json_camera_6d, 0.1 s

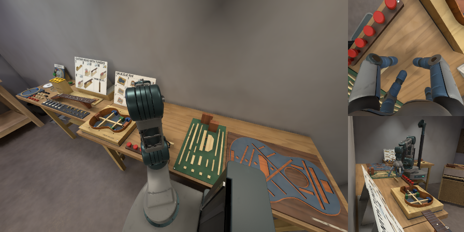R -154 58 779, 0 73 69, 35 -64 68, 115, tips 0 -41 157, 37 0 157, 0 93 158, -10 0 157. Base. Head -69 43. Camera 693, 0 -73 -68
{"arm": {"position": [-0.154, 0.058, 0.779], "rotation": [-0.937, -0.239, 0.255, 0.349, -0.644, 0.681], "gripper": 0.115, "thumb": [0.000, -0.041, 0.157], "index": [0.037, 0.000, 0.157], "middle": [0.000, 0.093, 0.158], "ring": [-0.010, 0.000, 0.157]}, "base": [0.000, 0.000, 0.000], "head": [-1.210, 0.752]}

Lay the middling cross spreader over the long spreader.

{"arm": {"position": [-0.154, 0.058, 0.780], "rotation": [-0.937, -0.239, 0.255, 0.349, -0.644, 0.680], "gripper": 0.115, "thumb": [0.000, -0.041, 0.157], "index": [0.037, 0.000, 0.157], "middle": [0.000, 0.093, 0.158], "ring": [-0.009, 0.000, 0.157]}, "base": [-0.056, 0.000, 0.008], "head": [-1.209, 0.752]}
